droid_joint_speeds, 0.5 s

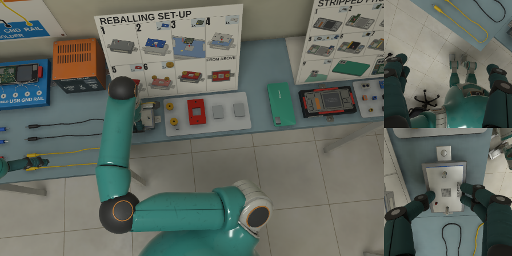R joints 168 -24 130 102 71 86 -8, 517 -133 40, 1 1 -100, -87 50 0, 41, tips 0 -30 145, 12 28 146, -12 28 146. L joints 164 70 -87 85 -54 115 -34, 468 194 274, 0 0 -100, 0 -100 0, 126, tips 0 75 145, 12 -74 147, -12 -74 147. Torso joints 277. Base. Camera 162 -96 987, 23 -16 -96, -58 -81 0

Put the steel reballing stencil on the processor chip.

[0.02, 0.01, -0.02, -0.02, -0.03, 0.03, 0.01, 0.65, 0.000, 0.000, 0.000, 0.000, -0.003, -0.001, 0.000, 0.000, 0.001, 0.00, 0.00, 0.00, 0.00, 0.00, 0.00, 0.00, 0.00, 0.000, 0.000, 0.000, 0.000, 0.000, 0.000, 0.000, 0.000, 0.000, 0.000, 0.000, 0.000, 0.000]
